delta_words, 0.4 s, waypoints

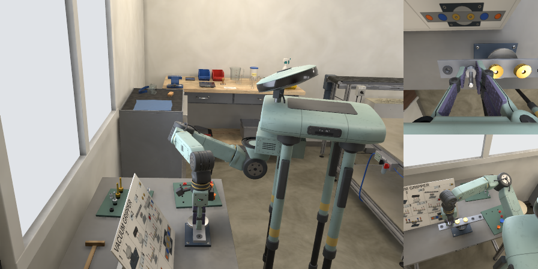R 18 741 1037, -1 100 0, -2 0 100, 20. Base. Camera 860, 1 36 93, 100 -4 0

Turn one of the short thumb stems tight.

R right 1 away 2 cw 45 tipright 1 close 20 B500500500
